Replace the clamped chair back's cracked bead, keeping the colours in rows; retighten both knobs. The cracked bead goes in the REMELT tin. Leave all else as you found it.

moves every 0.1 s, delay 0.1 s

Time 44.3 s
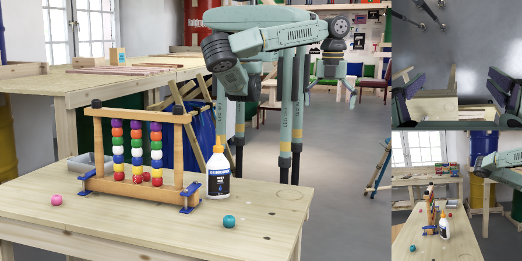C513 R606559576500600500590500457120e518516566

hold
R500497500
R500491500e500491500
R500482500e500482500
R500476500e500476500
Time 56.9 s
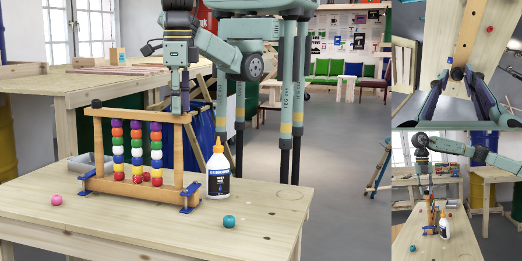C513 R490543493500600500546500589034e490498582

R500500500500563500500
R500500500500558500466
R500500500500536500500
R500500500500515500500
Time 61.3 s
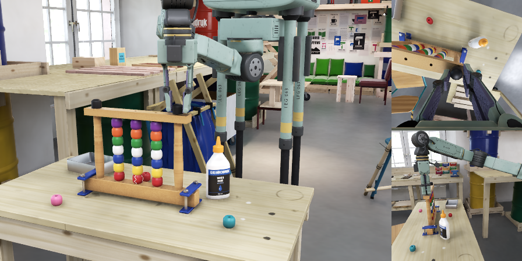C513 R490542493500600499599500485034e488506580

hold
hold
R500500501501513500500
R500500500500537500500
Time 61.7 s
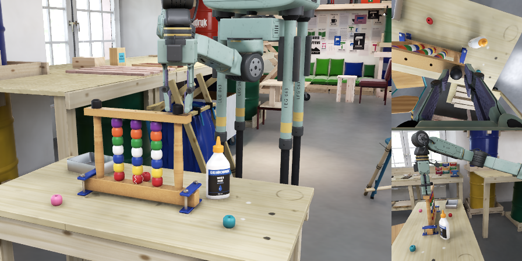C513 R490542493500600500598500479034e488506580

R500500500500556500500
R500500500500562500500
R500501500500562499500
R500501500500563500500
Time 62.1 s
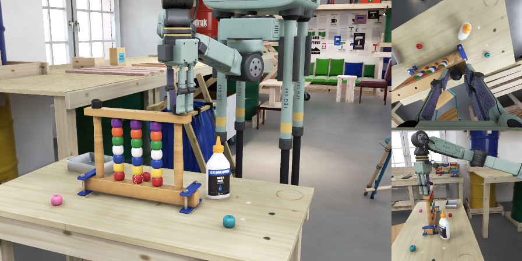C513 R490542493500600500551500414034e488505580

R499500500500564500500
R500499500500561500500
R500500500500561500500
R500501500500562500500
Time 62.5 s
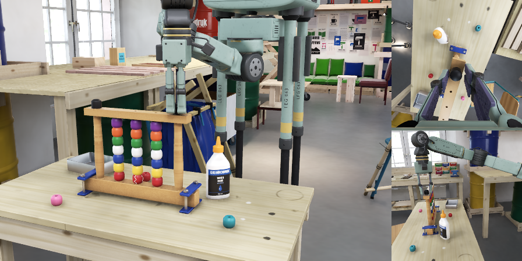C513 R490542493500600500463500407034e489504580

R500501500500562500500
R500500500500561500500
R500500500500562500500
R500500500500563500500
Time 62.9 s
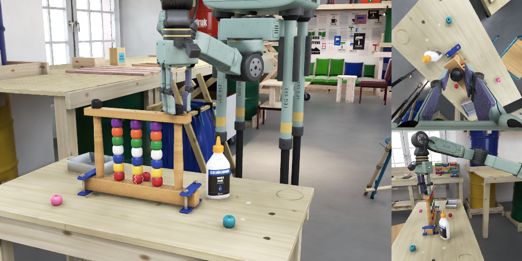C513 R490542493500600500405500470034e489503580

R500500500500563500500
R500500500500563500500
R500500500500561500500
R500500500500562500500
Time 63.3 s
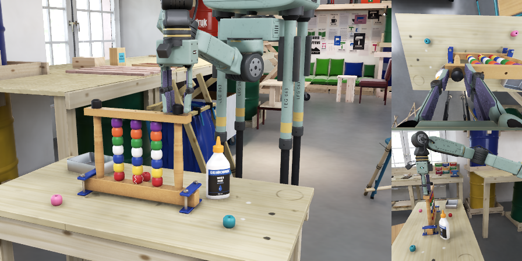C513 R490542493500600500418500557034e489501581

R500500500500562500500
R500500500500562500500
R500501500500561500500
R500501500500562500500
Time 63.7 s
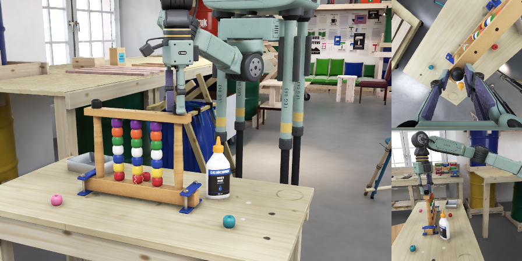C513 R490542493500600500491500600034e490499581

R500500500500563500500
R500499500500563500500
R500500500500563500500
R500501500500563500500
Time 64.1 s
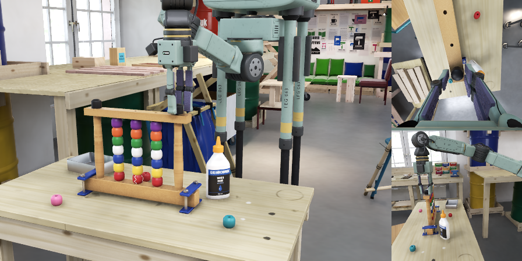C513 R490542493500600500573500568034e490497582

R500500500500548500466
R500499500500524500500
hold
hold
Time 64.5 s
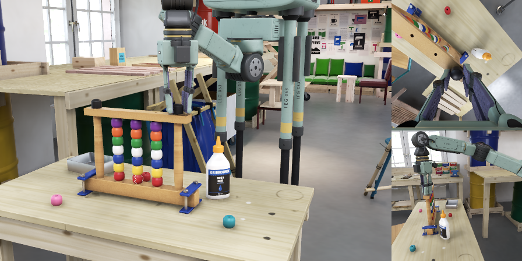C513 R490542493500600500595500530025e491496582

hold
hold
hold
hold
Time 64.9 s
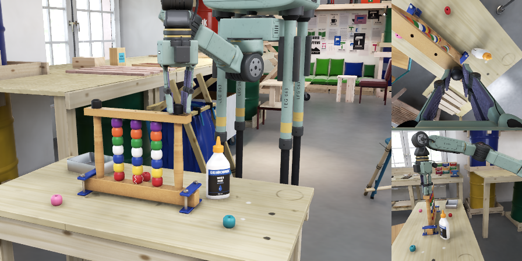C513 R490542493500600500595500531024e491496582

R500501500500487500500
R500501500500463500500
R500500500500446500500
R500500500500439500500
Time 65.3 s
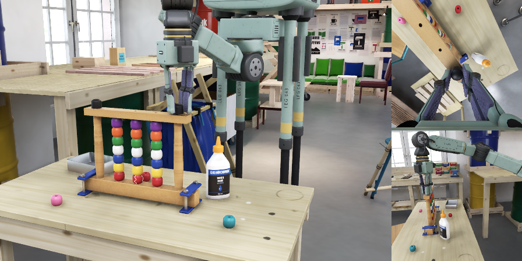C513 R490542493500600500573500569024e490497582

R500500500500438500500
R499500500500438500500
R499500499500437500500
R499500499500438500500
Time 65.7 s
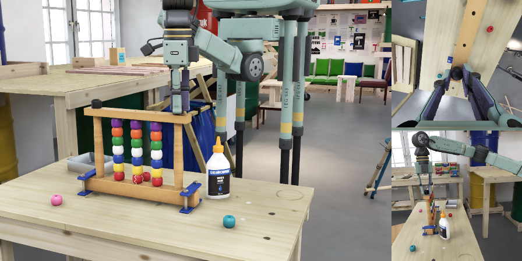C513 R490542493500600500491500600024e489499582

R499500499500438500500
R499500498500439500500
R499500498500437501500
R499500498499439501500
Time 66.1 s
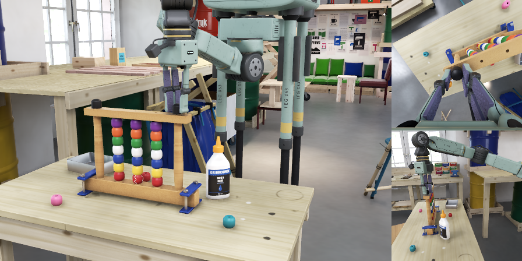C513 R490542494501600501417500556024e489502581

R499500497499438500500
R499500497499438500500
R500500497499437500500
R500500497499437500500
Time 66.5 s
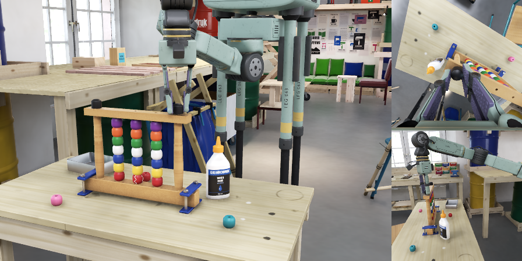C513 R490542494500600501404500471024e489503581

R501500497499438500500
R501500497499439499500
R501500497499438499500
R501500497499437499500
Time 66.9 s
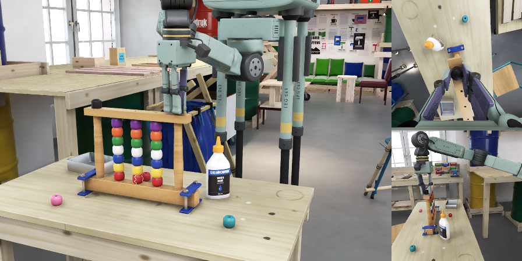C513 R489542494500600501462501407024e488504580

R502500498499436499500
R502500498499436499500
R502500498499438499500
R502499499499437499500
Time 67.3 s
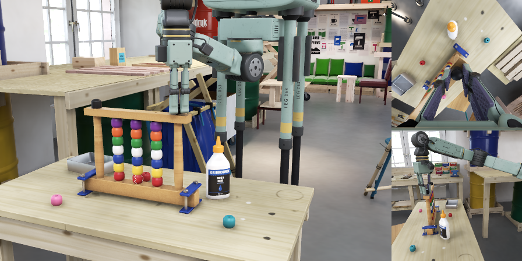C513 R489542493500600500550501413024e488506580

R502499499500438499500
R502498499500437499500
R502498500500451499500
R502498500499474499500
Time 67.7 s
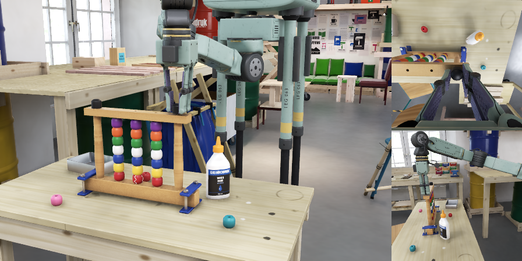C513 R489542493500600500598501478024e488506579

hold
hold
R501498500500500499510
hold
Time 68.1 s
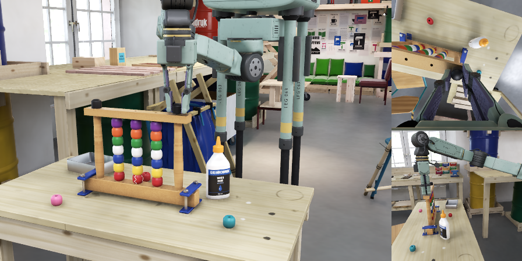C513 R490542493500600500599500485026e488506580

hold
R500500500
R500500500500504500500
R500500500500525500500
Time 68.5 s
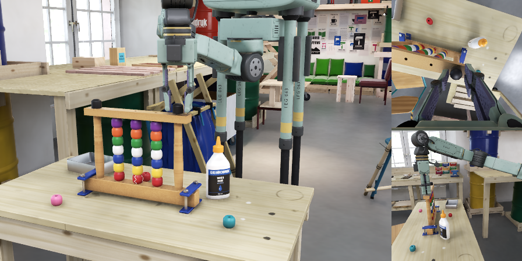C513 R490542493500600500599500483034e488506579

R500500500500548500500
R499501500500560500500
R499500500500561500500
R500500500500562500500
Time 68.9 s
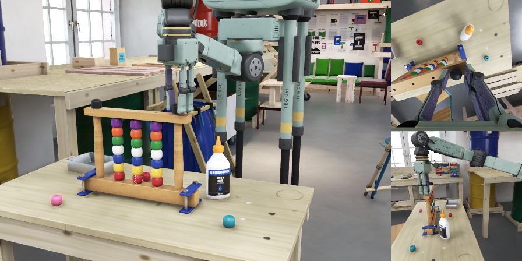C513 R490542493500600500559500420034e488505580

R500500500500563500500
R500500500500561500500
R500500500500562500500
R500500500500562500500
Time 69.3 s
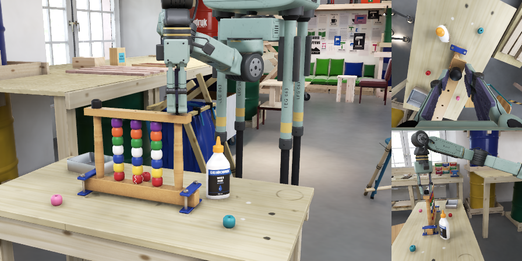C513 R490542493500600500473500404034e489504580

R500501500500561500500
R500501500500562500500
R500500500500562500500
R500500500500563500500
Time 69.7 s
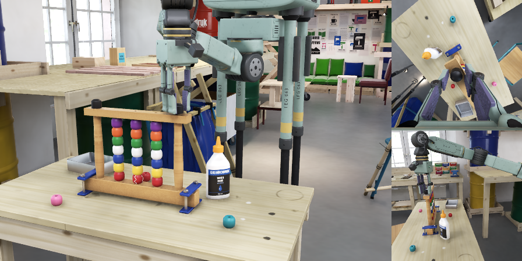C513 R490542493500600500409500460034e489503580

R500500500499563500500
R500500500500563500500
R500500500500562500500
R500500500500562500500
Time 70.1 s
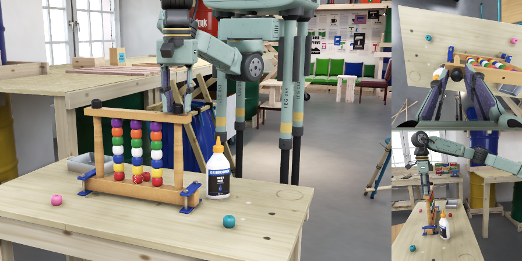C513 R490542493500600500411500546034e489501581

R500501500500563500500
R500500500500563500500
R500500500500561500500
R500500500500561500500
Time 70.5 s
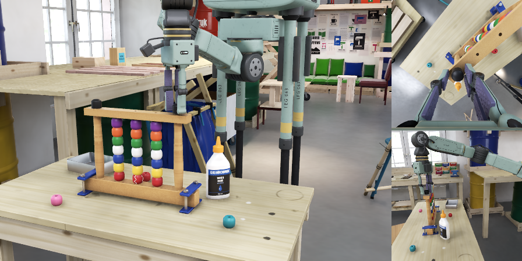C513 R490542493500600500481500598034e490500581

R500500500500562500500
R500500500500562500500
R500500500500562500500
R500500500500562500500
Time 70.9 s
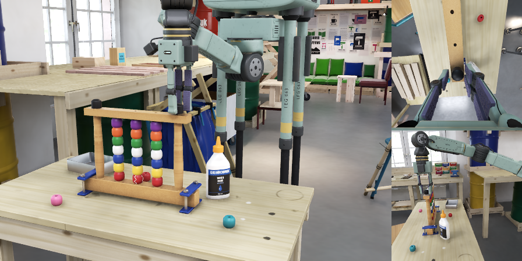C513 R490542493500600500565500576034e491498582

R500501500500557500466
R500500500500538500500
hold
hold
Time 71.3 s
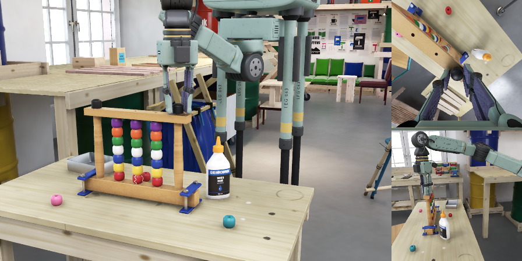C513 R490542493500600500595500530025e491496582

R500500500500500500500
hold
hold
hold
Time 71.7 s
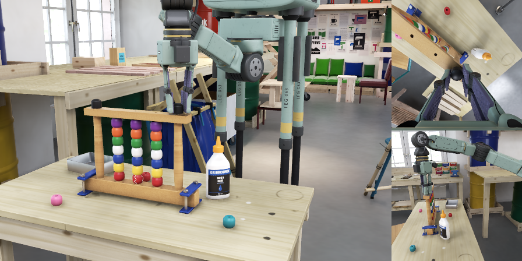C513 R490542493500600500595500530024e491496582

R500500500500496500500
R500500500500475500500
R500500500500452500500
R499500500500441500500
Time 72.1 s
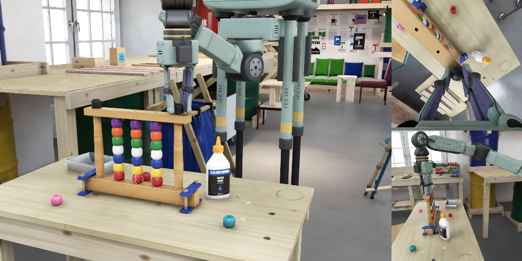C513 R490542493500600500579500561024e491497582

R499500500500439500500
R499500499500438500500
R499500499500438500500
R499500499500438500500
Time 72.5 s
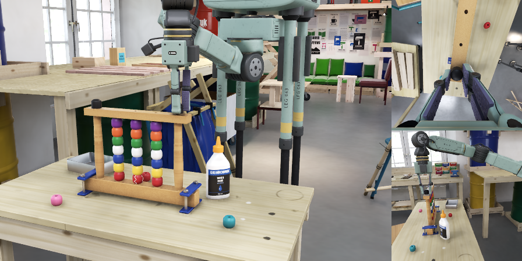C513 R490542493500600500503500600024e490499581

R499500499500438500500
R499500498499438500500
R499500498499438500500
R499500497499438500500
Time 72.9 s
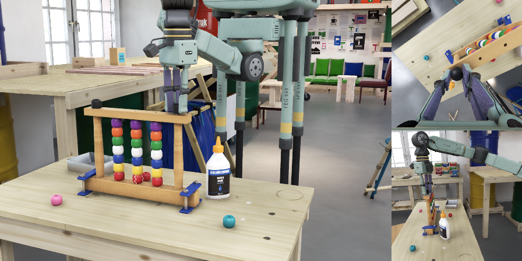C513 R490542494500600501424500565024e489501581

R499500497499437500500
R499500497499438500500
R500500497499438500500
R500500497499438499500
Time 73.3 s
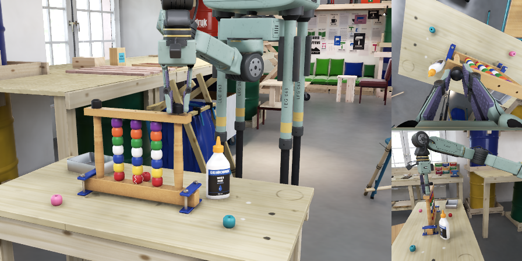C513 R490542494500600501402500482024e488503581

R500500497499436499500
R501500497500438499500
R501500497500438499500
R501500497500439499500
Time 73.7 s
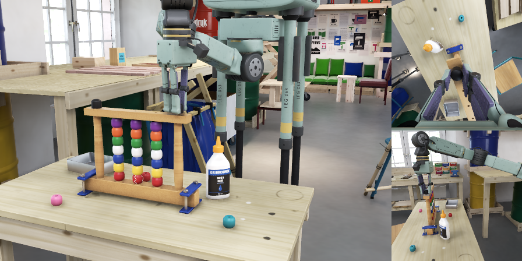C513 R489542493499600500454500411024e488504580

R501500498500438499500
R501500498500437499500
R502499498500438499500
R502499498500437500500
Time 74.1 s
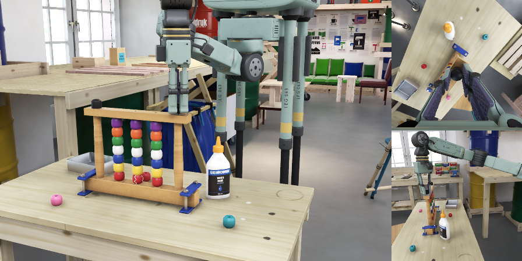C513 R489542493500600500539500408024e488505580

R502498499500437500500
R501497499500438500500
R501497499500442500500
R501497500500463500500
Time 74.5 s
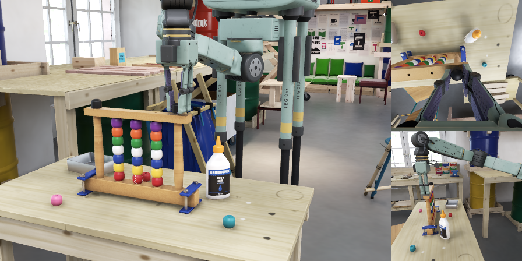C513 R489542493500600500596500472024e488506580

R501497500500485500500
hold
hold
R500497500500500500510
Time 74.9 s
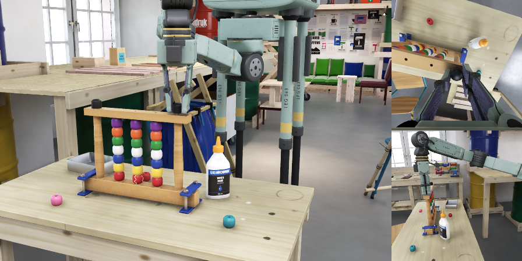C513 R490542493500600500599500484024e488506580

hold
hold
hold
R500501500500504500500
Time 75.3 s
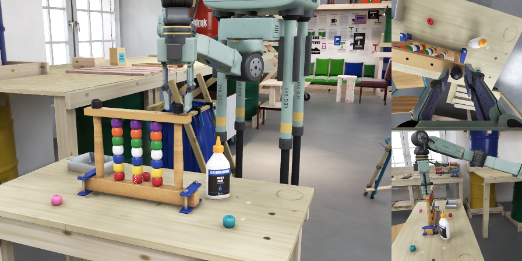C513 R490541493500600500599500485034e489506579

R500501500500525500500
R500500500500547500500
R500500500500560500500
R500500500500562500500
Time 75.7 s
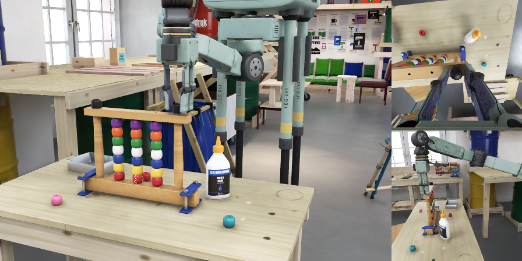C513 R490541493500600500575500434034e489505580

R500501500500561500500
R500501500500562500500
R500500500500562500500
R500500500500563500500
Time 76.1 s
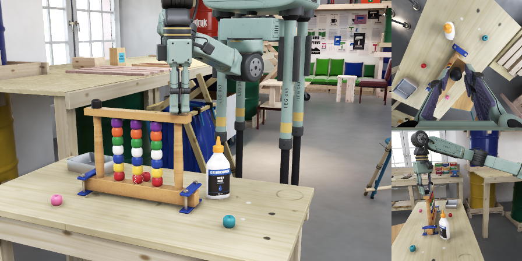C513 R490542493500600500497500400034e489505580

R500500500499562500500
R500500500499561500500
R500500500500562500500
R500500500500563499500
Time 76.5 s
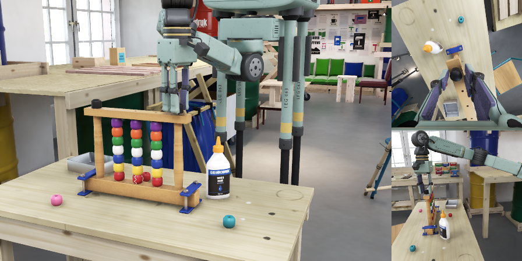C513 R490542493500600500421500439034e489503580

R500501500500563500500
R500500500500563500500
R501500500500562500500
R500500500500562500500
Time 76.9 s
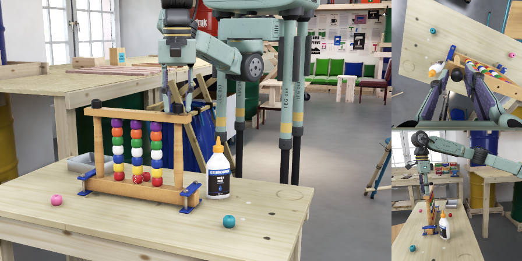C513 R490542493500600500403500524034e489502581

R499500500500562500500
R500500500500561500500
R500500500500562500500
R500500500500562500500
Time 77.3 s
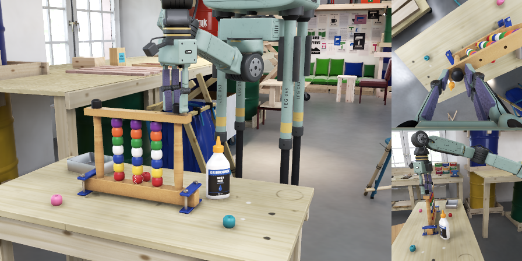C513 R490542493500600500457500590034e490500581

R500501500500563500500
R500501500500562500500
R500500500500562500500
R500499500500558500466
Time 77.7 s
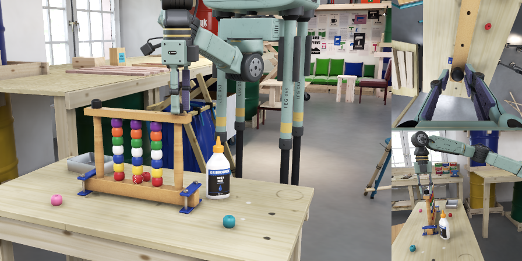C513 R490542493500600500543500590034e490498581

R500500500500538500500
R500501500500514500500
hold
hold
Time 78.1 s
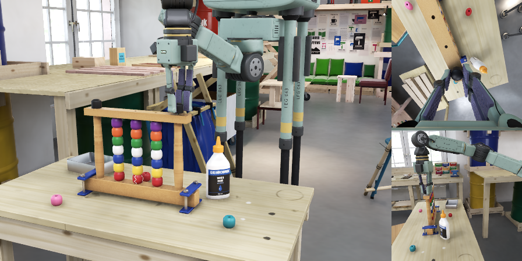C513 R490542493500600500571500571025e491497582

hold
hold
hold
R500501500500495500500
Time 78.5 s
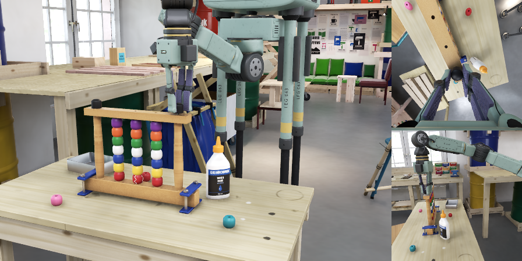C513 R490542493500600500571500571024e491497582

R500500500500475500500
R500500500500452500500
R499500499500440500500
R499499499500438500500
